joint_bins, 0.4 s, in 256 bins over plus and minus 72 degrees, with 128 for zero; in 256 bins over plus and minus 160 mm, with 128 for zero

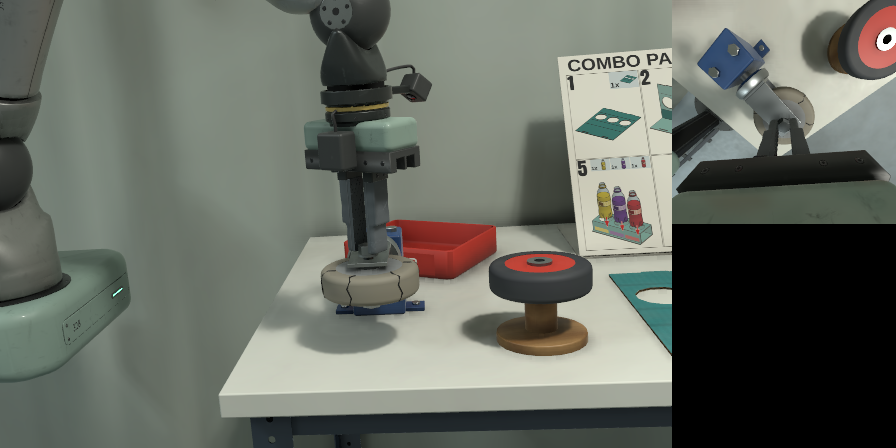R joints 22 27 5 99 -2 54 110, 532 -161 114, 0 0 -100, 81 -59 0, 16. Torso joints 483. Camera 599 -936 304, -12 97 -22, 99 11 -8

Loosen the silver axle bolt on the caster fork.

139 129 142 128 120 129 82 0 128
